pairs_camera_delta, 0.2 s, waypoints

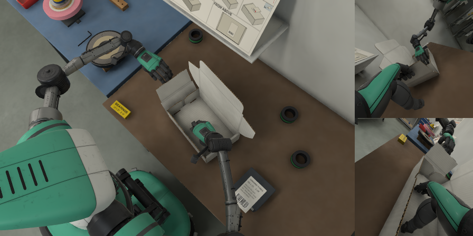R 100 88 1216, 11 33 94, -57 -75 33, 96, tips 15 -11 123, 21 106 124, 4 106 126, -13 107 122, -27 102 103. L -74 -162 1243, 44 60 67, -60 -36 72, 70, tips 15 -4 124, 21 -89 125, 4 -89 125, -12 -90 121, -28 -92 108. Base. Camera 1183, -11 -37 -92

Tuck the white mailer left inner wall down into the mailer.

R: position x=+2 y=+7 z=+13 rotation rx=-2.8 ry=+0.9 rz=+0.1 thumb thumb_x=+2 thumb_y=+2 thumb_z=+1 middle middle_x=-2 middle_y=+5 middle_z=+0 ring ring_x=+0 ring_y=-1 ring_z=+0 little little_x=+0 little_y=+2 little_z=-2 | L: position x=+51 y=+46 z=-51 rotation rx=+1.3 ry=+1.7 rz=+5.6 grip=+1 thumb thumb_x=+0 thumb_y=+0 thumb_z=+0 middle middle_x=+0 middle_y=-1 middle_z=+0 ring ring_x=+0 ring_y=+0 ring_z=+0 little little_x=+0 little_y=+0 little_z=+0 | base forward=+0 left=+0 turn_left=+0.0
